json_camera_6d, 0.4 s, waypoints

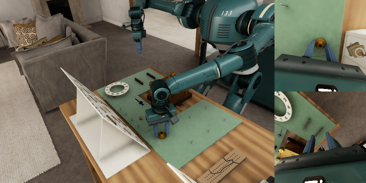R 15 -240 1157, 11 82 56, 10 -57 81, 34. L 99 167 811, 10 82 56, -96 22 -15, 34. Base. Camera 621, -10 -82 -56
{"right": {"position": [0.015, -0.240, 1.157], "rotation": [-0.989, 0.031, 0.148, 0.104, -0.571, 0.814], "gripper": 0.034}, "left": {"position": [0.099, 0.167, 0.811], "rotation": [0.247, 0.525, -0.814, -0.964, 0.218, -0.151], "gripper": 0.034}, "base": [0.000, 0.000, 0.000]}

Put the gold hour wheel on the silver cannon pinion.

{"right": {"position": [0.015, -0.240, 1.157], "rotation": [-0.989, 0.031, 0.148, 0.104, -0.571, 0.814], "gripper": 0.034}, "left": {"position": [0.100, 0.168, 0.812], "rotation": [0.247, 0.525, -0.815, -0.964, 0.218, -0.152], "gripper": 0.000}, "base": [0.000, 0.000, 0.000]}
